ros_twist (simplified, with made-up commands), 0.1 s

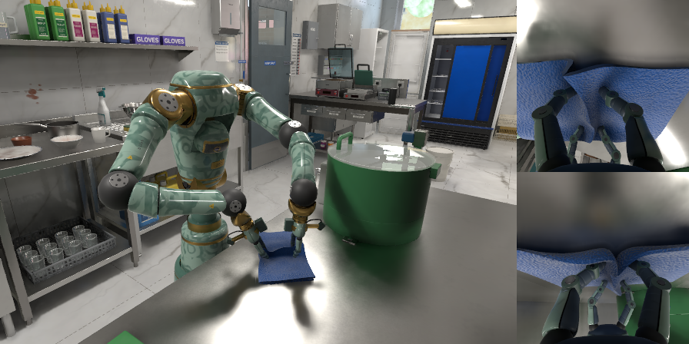R 370 -134 16, 35 33 -88, -68 74 0, 20, tips 0 -2 97, 0 28 96. L 426 -83 16, -5 -5 -100, 68 -74 0, 20, tips 0 1 97, 0 -30 96. Camera 784 -718 495, -57 75 -33, 80 61 1

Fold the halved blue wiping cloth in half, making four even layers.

right_twist: {linear: {x: 0.000, y: 0.000, z: 0.000}, angular: {x: 0.00, y: 0.00, z: 0.00}}
right_gripper: {position: 0.004}
right_thumb: {thumb_x: 0.000, thumb_y: 0.053, thumb_z: -0.029}
right_index: {index_x: 0.000, index_y: -0.089, index_z: -0.016}
left_twist: {linear: {x: 0.000, y: 0.000, z: 0.000}, angular: {x: 0.00, y: 0.00, z: 0.00}}
left_gripper: {position: 0.000}
left_thumb: {thumb_x: 0.000, thumb_y: -0.053, thumb_z: -0.030}
left_index: {index_x: 0.000, index_y: 0.086, index_z: -0.023}
